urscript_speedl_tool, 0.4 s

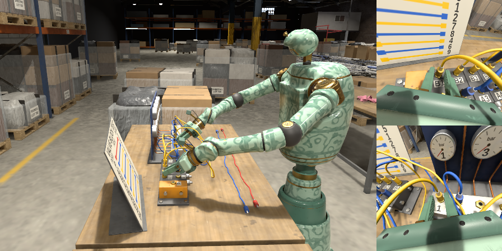R -47 515 1459, -77 56 -32, -39 0 92, 24. L -80 518 1103, -80 55 24, 27 -1 96, 24. Base. Camera 610, 0 28 96, 100 -1 0

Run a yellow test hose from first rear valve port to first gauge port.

speedl(in_tool([0.050, 0.038, -0.186, 0.06, -0.36, -0.35]), a=5) # right
rq_move(199) # right
speedl(in_tool([0.042, 0.001, -0.147, -0.07, -0.35, 0.35]), a=5) # left
rq_move(199) # left
set_base([0.000, 0.000, 0.000])
